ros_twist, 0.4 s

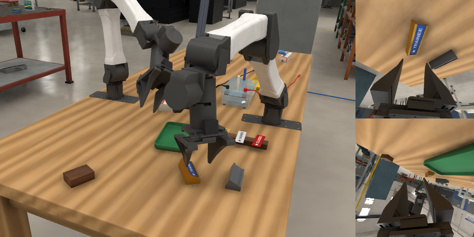R 316 -53 98, 78 25 -57, -57 66 -49, 42. L 495 145 61, 18 14 -97, -56 83 2, 54. Camera 1120 280 454, -87 -26 -41, -30 95 4

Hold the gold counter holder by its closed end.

right_twist: {linear: {x: -0.006, y: 0.011, z: 0.009}, angular: {x: -0.01, y: -0.06, z: 0.05}}
right_gripper: {position: 0.042}
left_twist: {linear: {x: 0.005, y: -0.003, z: -0.006}, angular: {x: 0.03, y: 0.01, z: -0.01}}
left_gripper: {position: 0.054}
